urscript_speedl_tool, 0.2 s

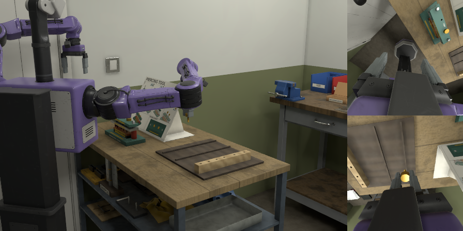R 61 445 1703, 1 100 0, -59 1 81, 25. L -474 260 1834, 0 100 0, 97 0 -23, 94. Base. Camera 621, 0 26 97, 100 1 0

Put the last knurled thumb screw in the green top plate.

speedl(in_tool([0.047, 0.226, 0.002, 0.01, -0.01, -0.98]), a=5) # right
rq_move(255) # right
speedl(in_tool([0.000, 0.000, 0.000, 0.00, 0.00, 0.00]), a=5) # left
rq_move(0) # left
set_base([0.000, 0.000, 0.00])
